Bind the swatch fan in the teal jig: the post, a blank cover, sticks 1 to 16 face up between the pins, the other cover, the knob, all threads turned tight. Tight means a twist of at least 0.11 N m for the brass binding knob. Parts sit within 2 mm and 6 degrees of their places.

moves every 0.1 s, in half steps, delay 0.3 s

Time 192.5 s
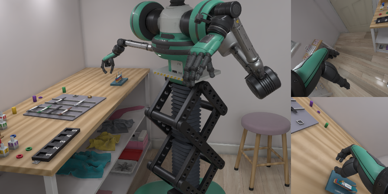C518 R431617751497600502403497522021t515529624i524564625m506565625r490540565l479539559e525573700 L538561479499600501579500561096t515512623i521394624m504394625r487393622l472396602e603578518

R442500409500502500500
R440500409500502500500
R440498411500502500500
R442498411500502500500
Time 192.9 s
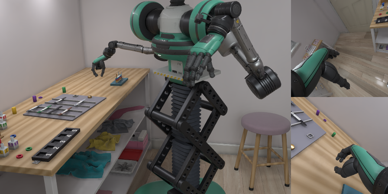C518 R418617731497600501403497524021t515529624i524564625m506565625r490540566l479539560e522577698 L538561479499600501579500561096t515512623i521394624m504394625r487393622l472396602e603578518

R442500411500504502500
R440500411
R440498409498502500500
R440498409500502500500
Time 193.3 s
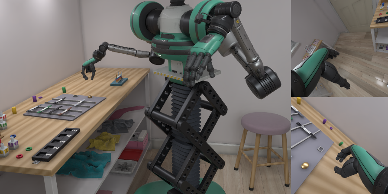C518 R406617712497600501403497526021t515529624i524564625m506565625r490540566l479539560e513582696 L538561479499600501579500561096t515512623i521394624m504394625r487393622l472396602e603578518

R442500411500502500500
R442500411500502500500e430510484
R442500411500502500500e428506480
R442502411498502500500e427506472
